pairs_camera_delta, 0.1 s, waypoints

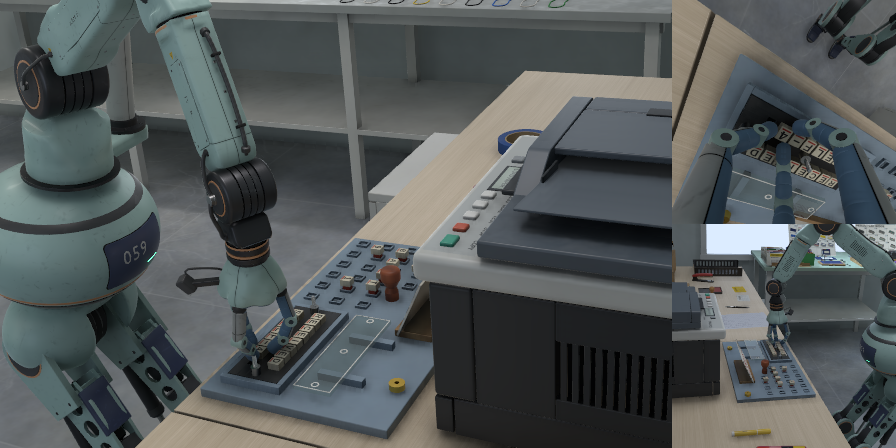R -111 174 1470, 6 87 49, 42 -47 78, 22, tips 0 -17 146, 18 10 147, -17 9 147. Base. Camera 811, -9 -90 -42

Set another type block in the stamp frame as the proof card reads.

position x=+0 y=+0 z=+0 grip=+4 thumb thumb_x=+0 thumb_y=-3 thumb_z=+0 index index_x=+0 index_y=+0 index_z=+0 middle middle_x=-1 middle_y=+1 middle_z=+0 | base forward=+0 left=+0 turn_left=+0.0
